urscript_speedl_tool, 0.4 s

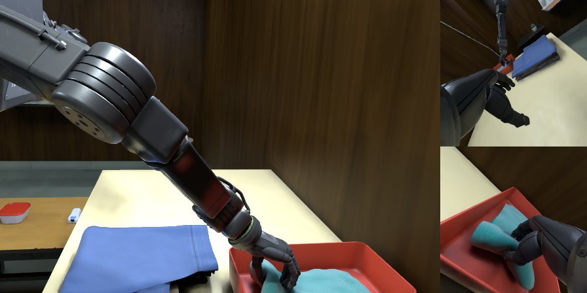R 124 410 643, 14 99 2, 98 -14 17, 23, tips 14 20 104, 17 56 105, 3 56 105, -11 56 102, -23 58 92. L -211 281 1093, 10 98 -18, -48 21 85, 66, tips 12 0 104, 17 -79 105, 3 -79 105, -11 -79 103, -23 -79 90. Base. Camera 454, 1 23 97, 100 -4 0

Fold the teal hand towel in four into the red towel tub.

speedl(in_tool([0.000, 0.004, -0.004, 0.00, 0.00, 0.00]), a=5) # right
rq_move(147) # right
set_thumb([-0.004, -0.011, 0.000]) # right
set_index([0.000, 0.012, 0.000]) # right
set_middle([0.000, 0.013, 0.000]) # right
set_ring([0.000, 0.015, 0.000]) # right
set_little([0.000, 0.015, 0.000]) # right
speedl(in_tool([0.000, 0.000, 0.000, 0.00, 0.00, 0.00]), a=5) # left
rq_move(47) # left
set_thumb([0.000, 0.000, 0.000]) # left
set_index([0.000, 0.000, 0.000]) # left
set_middle([0.000, 0.000, 0.000]) # left
set_ring([0.000, 0.000, 0.000]) # left
set_little([0.000, 0.000, 0.000]) # left
set_base([0.000, 0.000, 0.000])
